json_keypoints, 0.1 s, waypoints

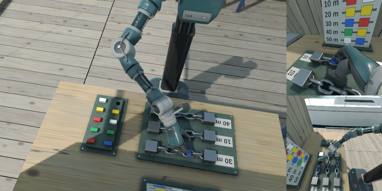R 664 52 66, 5 69 -72, 100 -1 6, 26, tips 15 17 124, 17 73 126, 6 44 74, -10 40 66, -21 39 59. Base. Camera 1002 -149 986, -52 -3 -85, -14 99 5
{"arm": {"points": [658.7, -31.2, 152.2, 641.4, 52.0, 64.4, 687.4, 51.4, 66.9], "thumb": [15.3, 17.3, 124.0], "index": [17.1, 73.3, 125.6], "middle": [6.2, 43.6, 74.0], "ring": [-10.1, 39.8, 66.0], "little": [-21.3, 39.2, 59.2]}, "base": [0.0, 0.0, 0.000]}

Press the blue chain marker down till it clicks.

{"arm": {"points": [658.7, -28.5, 147.0, 634.8, 53.1, 58.7, 685.5, 52.4, 58.9], "thumb": [15.1, 17.9, 124.0], "index": [10.0, 83.3, 125.6], "middle": [6.2, 43.4, 73.7], "ring": [-10.1, 39.9, 66.2], "little": [-21.0, 39.2, 59.1]}, "base": [-0.1, 0.1, 0.001]}
